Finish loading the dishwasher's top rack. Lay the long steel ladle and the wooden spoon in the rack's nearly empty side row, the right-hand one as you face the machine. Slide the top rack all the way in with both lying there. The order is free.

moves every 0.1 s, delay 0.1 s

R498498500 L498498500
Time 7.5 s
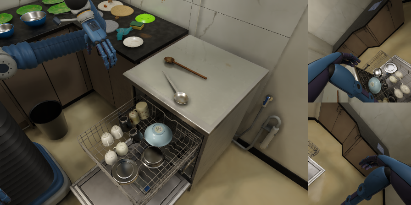C547 R392645312500600500572500430116t515473639i523611642m506611642r489611637e283614246 L446627435500600500428500570116t515527639i523389642m506389642r489388637e418658540

R498495500e507508501 L498495500
R498486501e512519501 L497487501e502496497
R498477501500500499500e516522502 L497477501500500499500e503490495
R498472501e516518505 L497471501e503483495
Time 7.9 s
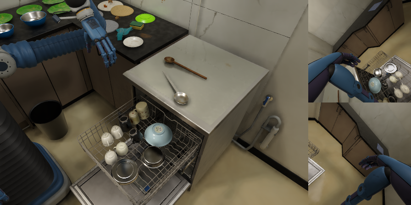C547 R391641312500600500572500430116t515473639i523611642m506611642r489611637e285617246 L446624435500600500428500570116t515527639i523389642m506389642r489388637e418656540

R498471500e515513507 L498470500e501478497
R498473500e515512508 L499472499e501478498
R499478499e515513509 L500476499e501481498
R500485499e514517509 L500483499e501489497
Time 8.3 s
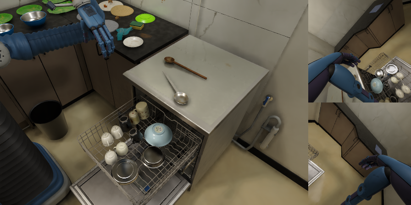C547 R391630313501600500572500430116t515473639i523611642m506611642r489612637e290622248 L445612436500600500428500570116t515527639i523389642m506389642r489388637e419646538

R500494499e514522510 L500492499e502500495
Re510517507 L499497499e501505495
Le501506497
L498498500500500500500
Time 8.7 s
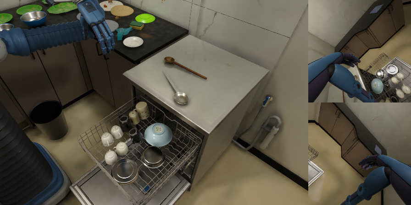C547 R392628312500600500571500430116t515473639i523611642m506611642r489612637e294629251 L446610435500600500428500570116t515527639i523389642m506389642r489388637e419644537

hold
L498496500
L502500501500498500500t500498501i500503500m500503500r500503500
L512509505499495500500t500495502i500506500m500506500r500506500e498517498
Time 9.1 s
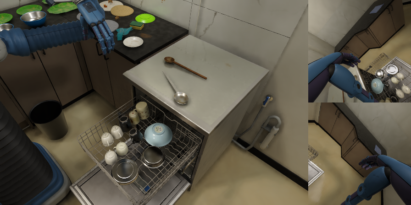C547 R392628312500600500572500430116t515473639i523611642m506611642r489612637e294630251 L446610435500600500428500570116t515527639i523389642m506389642r489389637e420644537

L523519509499492500500t500492502i500509500m500509500r500509500e494525501
L531527512498488499500t500490502i500510500m500510500r500510500e492534499
L536530513498486498500t500490502i500511500m500511500r500511500e493539495
L539533514498485498500t500492502i500511500m500511500r500511500
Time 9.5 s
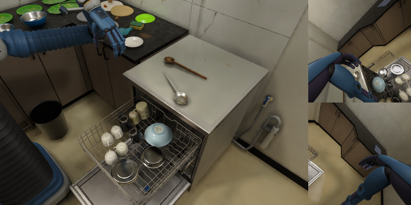C547 R392628312500600500572500430116t515473639i523611642m506611642r489612637e294630251 L457619439500600497419502559101t515517642i523401642m506400642r489400637e418652537

L540534514499485498500t500490500i500511500m500511500r500511500
L541534515499485498500i500510500m500511500r500510500
R498498500 L541534515498484498500i500510500m500511500r500510500
L541534515498484498500t500496500i500510500m500511500r500511500
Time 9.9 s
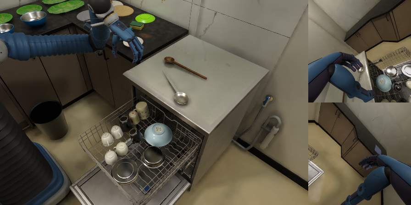C547 R392628312500600500572500430116t515473639i523611642m506611642r489612637e294630251 L475634445502600495409504541076t515506642i523414642m506415642r490414637e414667535

L541535514498484498500t500493499i500511500m500510500r500511500
L541535514498485498500t500491499i500511500m500510500r500511500
L541535514498485498500t500493501i500510500m500505500r500506500
L541534515499484498500t500492501i500505500m500505500r500505500e494511500
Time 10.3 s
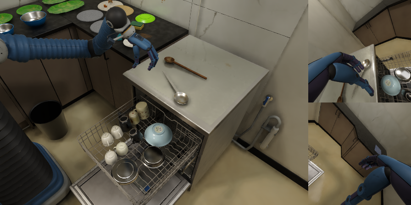C547 R392628312500600500572500430116t515473639i523611642m506611642r489612637e294630251 L492649451505600492402506519057t515500643i523428642m506428642r490428637e410677533

L541534514499484498500t500491501i500503500m500504500r500504500e496508499
L541534514498484498500t500489501m500504500e498508497
L541535513498484498500t500498501i500502500m500501500
L541535511498484498500t500486502i499509498m500505499
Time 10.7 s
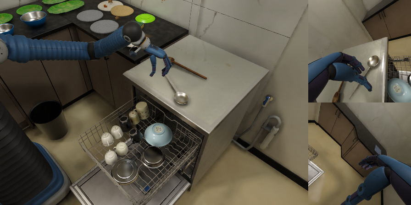C547 R392628312500600500572500430116t515473639i523611642m506611642r489612637e294630251 L510665457508599491400507496041t515489644i523433642m506433642r490432637e409681533

L540534509498485497500t500498500i500501500m500501500e504513485
L536532506498487497500t500498499i500498500e506517479
L530528504498488498500t500502499
L523522501499490498500m500499500
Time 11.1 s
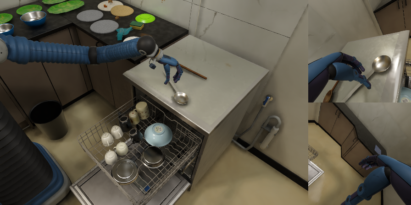C547 R392628312500600500572500430116t515473639i523611642m506611642r489612637e294629251 L526680460511599490403508476036t515485644i523434642m506434642r490432637e410686528

L516514500500493498500m500499500
L507505499
L501499500500499499500
hold
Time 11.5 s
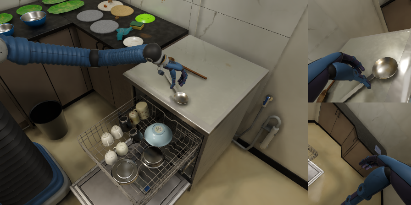C547 R392628312500600500572500430116t515473639i523611642m506611642r489612637e294630251 L533686460513599491406510468036t515484644i523433642m506433642r490432637e412688524

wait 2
L499498500
L498497500
L498496500
L498496500
hold
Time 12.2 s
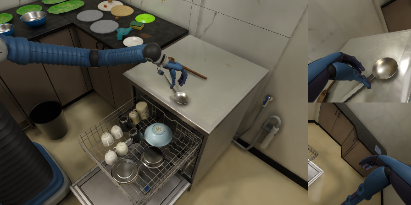C547 R392628312500600500572500430116t515473639i523611642m506611642r489612637e294630251 L532685460513599491406510468036t515484644i523433642m506433642r490432637e412688524

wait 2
L498500500
L498502500
L499504500
L499504500500499500500
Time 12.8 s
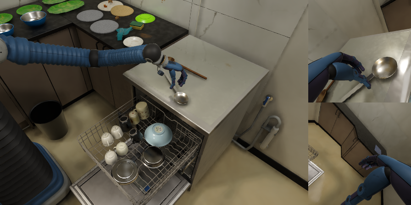C547 R392628312500600500572500430116t515473639i523611642m506611642r489612637e294630251 L532686460513599491406510468036t515484644i523433642m506433642r490432637e411688524

L498504500
L498503500
L499503500
L499503500
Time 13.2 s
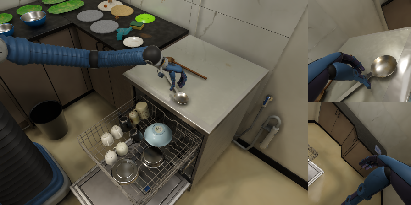C547 R392628312500600500572500430116t515473639i523611642m506611642r489612637e294630251 L532689460513599491406510467036t515484644i523433642m506433642r490432637e411689523

L499503500
L499502500
L498502500
L498503500
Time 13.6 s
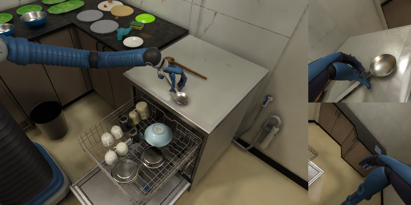C547 R392628312500600500572500430116t515473639i523611642m506611642r489612637e294630251 L532691460513599491406510467036t515484644i523433642m506433642r490432637e410690523

L499503500
L499503500
L498503500
L498503500
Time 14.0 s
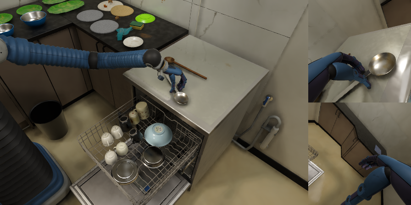C547 R392628312500600500572500430116t515473639i523611642m506611642r489612637e294630251 L532693460513599491406510467036t515484644i523433642m506433642r490432637e410692523

L499497500
L499497500t499500500
hold
hold
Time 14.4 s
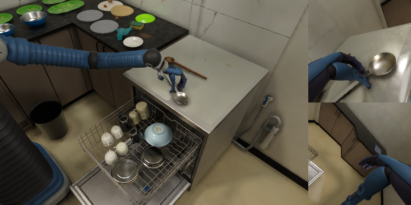C547 R392628312500600500572500430116t515473639i523611642m506611642r489612637e294630251 L532693460513599491406509467036t515484644i523433642m506433642r490432637e410692523

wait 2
Lt500498500i500502500m500502500r500502500
Lt500495500i500504500m500505500r500505500
hold
Lt500495500i500504500m500505500r500505500
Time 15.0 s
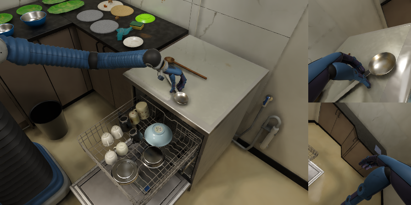C547 R392628312500600500572500430116t515473639i523611642m506611642r489612637e294630251 L532693460513599491406509467030t515482644i523436642m506436642r490436637e409692523

Lt500495500i500504500m500505500r500505500
Lt500495500i500504500m500505500r500505500
Lt500495500i500504500m500505500r500505500
Lt500495500i500504500m500505500r500505500
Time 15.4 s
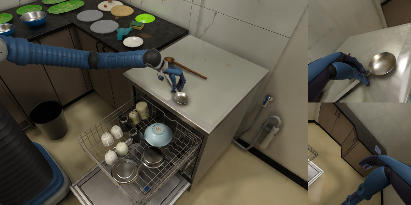C547 R392628312500600500572500430116t515473639i523611642m506611642r489612637e294630251 L532693460513599491406509467020t515477644i523441642m506442642r490442637e409692523

Lt500495500i500504500m500505500r500505500
Lt499500500i500504500m500500499r500505500
Li500504500m500499499r500499500
Lt500493500i500502499m500503499r500501499
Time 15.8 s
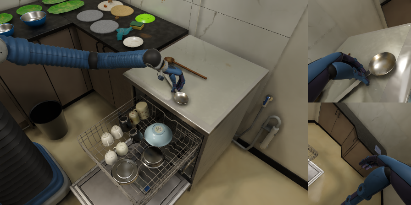C547 R392628312500600500572500430116t515473639i523611642m506611642r489612637e294630251 L532693460513599491406510467016t515476644i523445642m506445642r490446638e409692523

Lt501482500i499506497m500506499r500503499
Lt502473498i498510495m500508497r500503499
Lt502473498i498511495r500504499
Li498512495m500508496r500505498
hold
L498499500m499509496
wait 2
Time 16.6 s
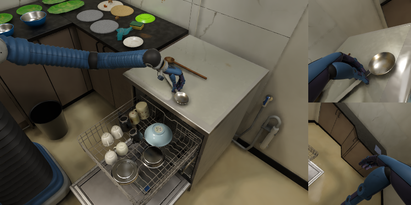C547 R392628312500600500572500430116t515473639i523611642m506611642r489612637e294630251 L532693460513599491406510467012t515472645i523445642m506446642r489446638e409692523

L499499500
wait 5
L499498500
L499493500
L498488500
L496481500
L494477500
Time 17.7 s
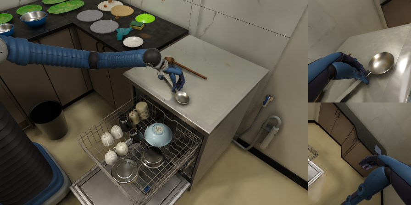C547 R392628312500600500572500430116t515473639i523611642m506611642r489612637e294630251 L532692460513599491406509467011t515472645i523445642m506446642r489447638e410691523

L491473500
L488473500
L487476500
L489481500
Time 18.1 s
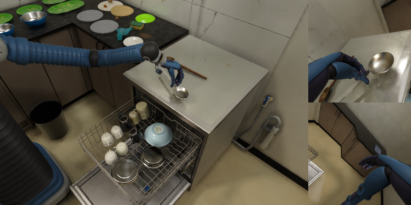C547 R392628312500600500572500430116t515473639i523611642m506611642r489612637e294630251 L529682460513599491406510467011t515472645i523445642m506446642r489447638e411688524

hold
hold
L499498500
hold
